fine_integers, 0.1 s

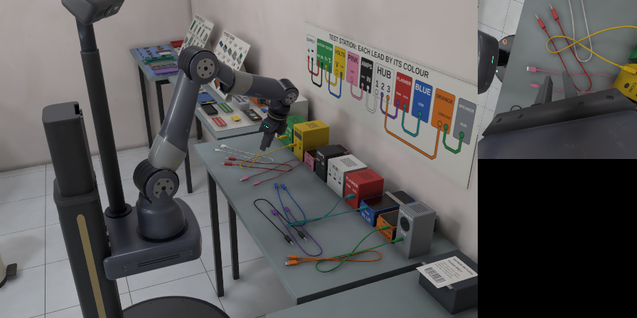R 475 157 909, -23 27 -94, 78 63 0, 23. Base. Camera -89 -1303 1638, 27 85 -45, 95 -32 -4
47498,15687,90919,-12097,-25324,-2146,2273,0,0,0

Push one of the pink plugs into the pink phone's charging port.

46056,13998,90868,-8378,-26890,-1297,2273,12,-2,1
